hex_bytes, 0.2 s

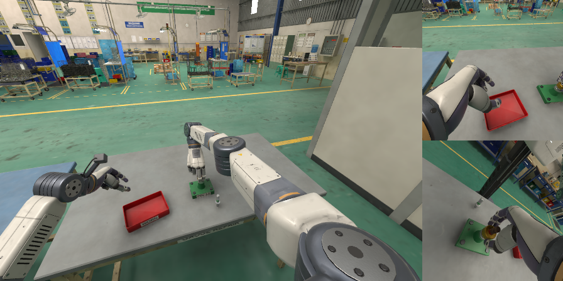R -51 546 578, 0 100 -1, 18 -1 -98, 33, tips 15 21 124, 24 70 126, 7 69 125, -10 43 56, -22 42 51. L -319 456 438, 49 82 30, 52 0 -85, 21, tips 15 -22 124, 15 -72 126, 6 -43 74, -10 -40 67, -21 -39 60. Base. Camera 643, 0 52 86, 100 0 0

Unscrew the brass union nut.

8008058108067EBC498F17FF7D68028018358048008358028037E78257FE7F881E800800800800800800C7E800800800800800800800800800800800800800800800800800800
